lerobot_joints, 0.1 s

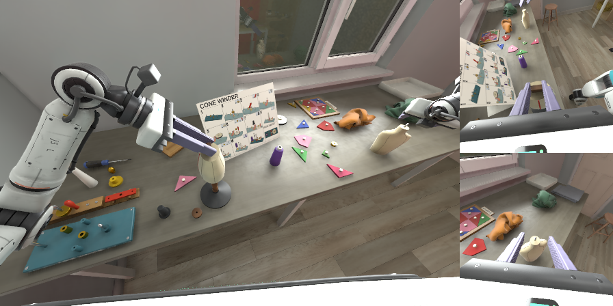R joints 68 70 -70 58 -135 46 53, 595 -759 984, 54 -58 -61, -74 -68 1, 64. L joints 49 32 -32 116 -97 88 -17, 436 32 1053, 12 -69 -71, -99 -17 0, 29. Torso joints 385. Base. Camera 148 -5 1351, 66 -4 -75, -6 -100 0
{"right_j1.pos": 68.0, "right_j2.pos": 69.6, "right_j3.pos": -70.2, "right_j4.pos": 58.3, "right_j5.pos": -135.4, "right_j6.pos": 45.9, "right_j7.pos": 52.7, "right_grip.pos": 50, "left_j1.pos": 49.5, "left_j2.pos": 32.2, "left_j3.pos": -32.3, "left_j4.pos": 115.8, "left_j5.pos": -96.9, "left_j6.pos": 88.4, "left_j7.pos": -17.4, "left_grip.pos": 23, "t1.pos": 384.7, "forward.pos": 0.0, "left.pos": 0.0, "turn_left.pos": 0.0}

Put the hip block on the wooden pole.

{"right_j1.pos": 68.0, "right_j2.pos": 69.6, "right_j3.pos": -70.2, "right_j4.pos": 58.4, "right_j5.pos": -135.4, "right_j6.pos": 45.9, "right_j7.pos": 52.7, "right_grip.pos": 50, "left_j1.pos": 49.2, "left_j2.pos": 32.4, "left_j3.pos": -32.2, "left_j4.pos": 115.9, "left_j5.pos": -96.9, "left_j6.pos": 88.2, "left_j7.pos": -17.5, "left_grip.pos": 15, "t1.pos": 384.7, "forward.pos": 0.0, "left.pos": 0.0, "turn_left.pos": 0.0}
